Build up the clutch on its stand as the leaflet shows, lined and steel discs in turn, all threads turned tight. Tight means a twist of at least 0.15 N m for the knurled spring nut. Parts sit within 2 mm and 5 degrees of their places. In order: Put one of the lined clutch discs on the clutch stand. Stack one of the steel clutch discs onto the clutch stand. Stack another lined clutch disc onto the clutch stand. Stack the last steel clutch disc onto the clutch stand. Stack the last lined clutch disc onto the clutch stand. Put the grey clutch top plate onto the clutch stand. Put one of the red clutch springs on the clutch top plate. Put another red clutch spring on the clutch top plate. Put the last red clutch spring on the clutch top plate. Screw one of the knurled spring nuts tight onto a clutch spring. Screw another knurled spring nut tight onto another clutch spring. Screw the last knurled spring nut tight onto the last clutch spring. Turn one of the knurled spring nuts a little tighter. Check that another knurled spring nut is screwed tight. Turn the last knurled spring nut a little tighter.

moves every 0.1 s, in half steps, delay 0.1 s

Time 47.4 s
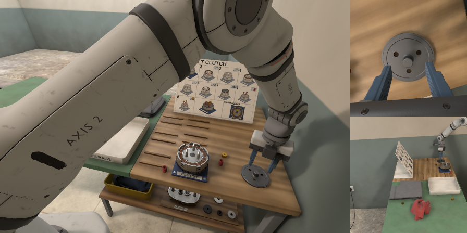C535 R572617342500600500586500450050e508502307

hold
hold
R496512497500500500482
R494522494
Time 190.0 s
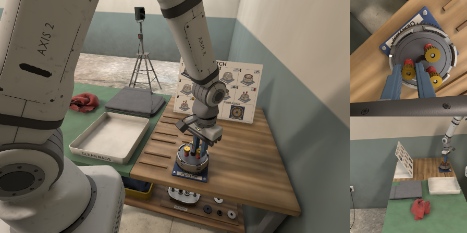C535 R520606348499600500434500575020e476470324

R501502502502500499510
R501502502502500499507
hold
R500502500500498500500
R499502498500474500500
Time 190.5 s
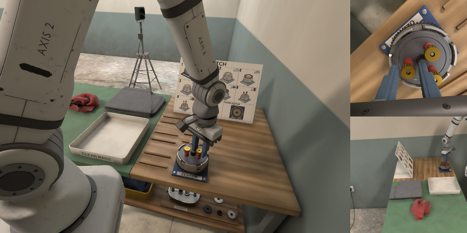C535 R520606349500600500434500575027e476470324

R500502500500430500500
R500504500500398500500
R500504500499388498500
R499502498499388498500
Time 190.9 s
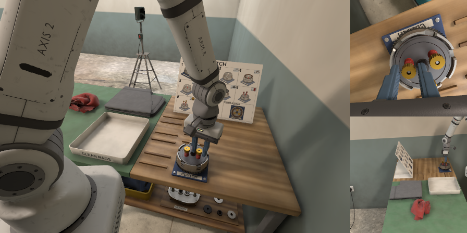C535 R520606349500600500408500540027e477470324

R500500500500386500500
R500502500500386500500
R500504500500388500500
R500502500500388500500
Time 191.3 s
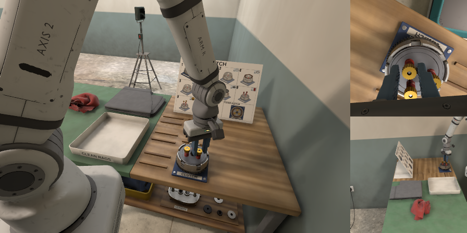C535 R520606349500600500409500458027e476470324

R500502500500386500500
R500502500499386498500
R500502500499386498500
R500502500497386499500
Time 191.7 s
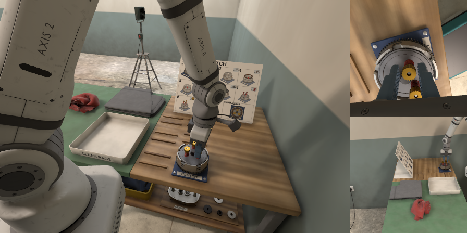C535 R520607349500600501470501405027e476470324

R500502500498388501500
R500502500500388500500
R500502500500388500500
R500502500500386500500
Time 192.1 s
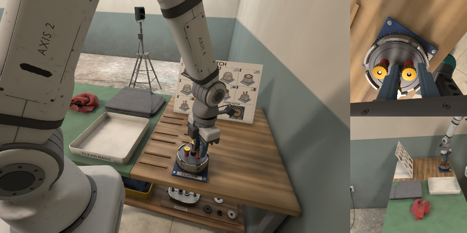C535 R520606349500600500550500414027e476470324

R500502500500386500500
R500502500499386498500
R499502498499388498500
R500502500500388500500
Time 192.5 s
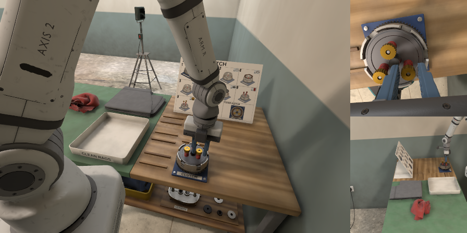C535 R520606349500600500598500480027e476470324

R500502500500386500500
R500502500499386498500
R500502500499386498500
R500502500500388500500
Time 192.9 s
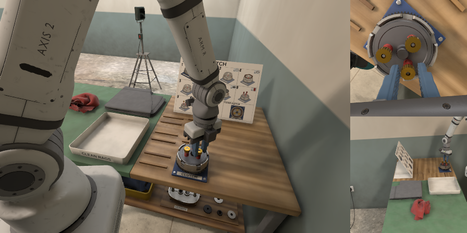C535 R520606349500600500580500559027e476470324

R500502500500388500500
R500502500499386498500
R500502500499386498500
R500502500500412500500
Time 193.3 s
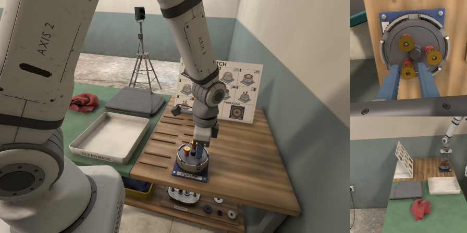C535 R520606349500600500510500600027e476470324

R500502500500456500500
hold
hold
hold
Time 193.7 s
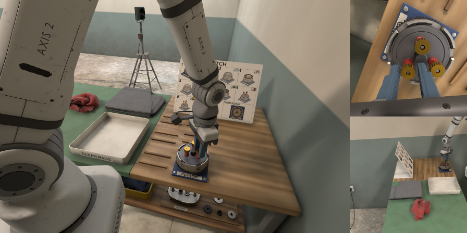C535 R520606349500600500470500595027e476470324

R500502500500502500473
hold
hold
hold
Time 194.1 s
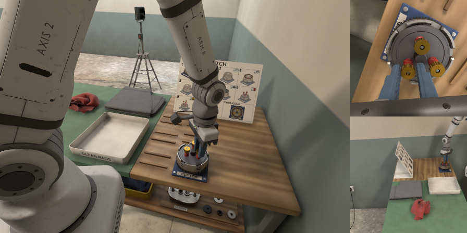C535 R520606349500600500470500596020e476470324

hold
hold
R501502502500524500500
R501502502500568500500
R501502502501602502500
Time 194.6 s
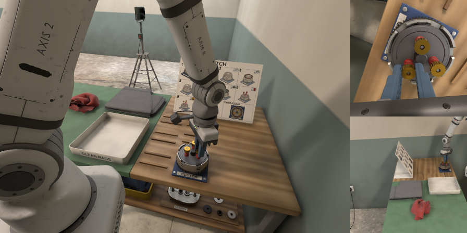C535 R520606348500600500477500597019e476470324

R501502502501614502500
R501502502500614500500
R501502502500614500500
R501502502502614499500
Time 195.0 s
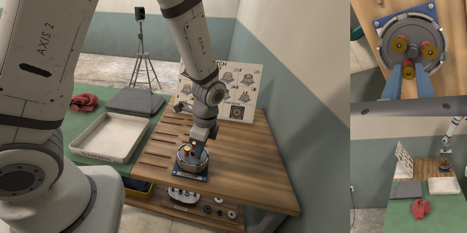C535 R520606348500600500552500586019e476470324

R501502502502614499500
R501502502502614499500
R501502502502614499500
R501502502502614499500
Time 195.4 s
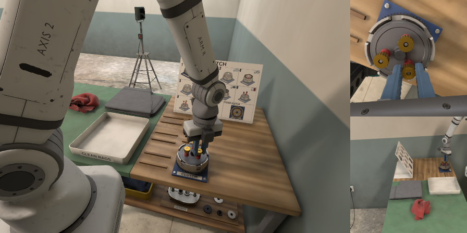C535 R520606348500600500598500519019e476470324

R501502502502614499500
R501502502502614499500
R501502502502614499500
R501502502502614499500
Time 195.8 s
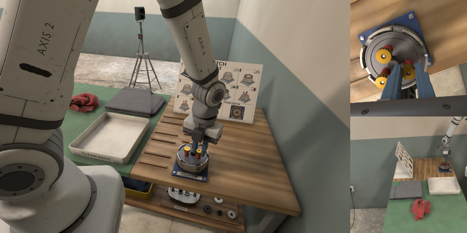C535 R520606348500600500580500440019e476470324

R501502502502614499500
R501502502502614499500
R501502502502614499500
R501502502502614499500
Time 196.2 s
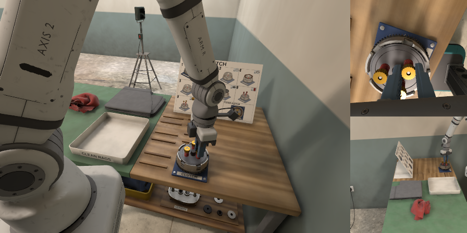C535 R520607348500600499508499400019e476470324

R501502502502612499500
R501502502502612499500
R501502502502614499500
R501502502502614499500
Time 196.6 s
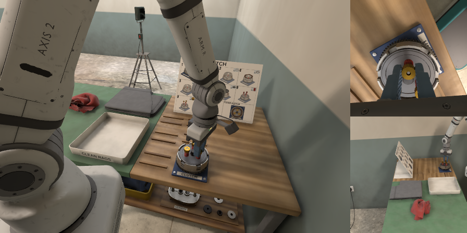C535 R520607348499600499432499427019e477470324

R501502502502614499500
R501502502502614499500
R501502502502614499500
R501502502502612499500
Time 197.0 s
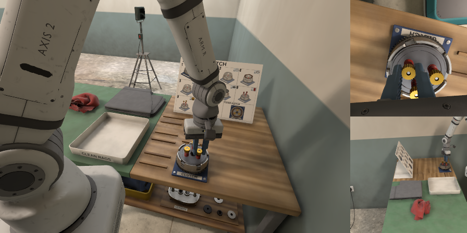C535 R520607349499600500400499502019e477470324

R501502502502612499500
R501502502502588499500
R501502502502544499500
hold
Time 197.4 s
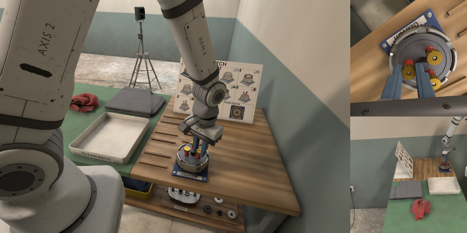C535 R520607349499600500429500571019e477470324

hold
R501502502502500499510
R501502502502500499508
hold
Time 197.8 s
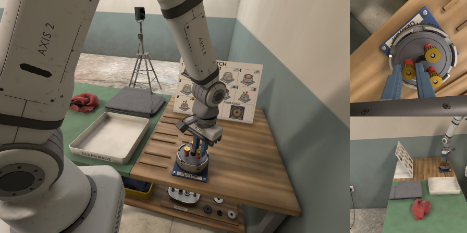C535 R520607349499600500434500575019e477470324

hold
R499502498500492500500
R499502498499458498500
R500502500499422498500
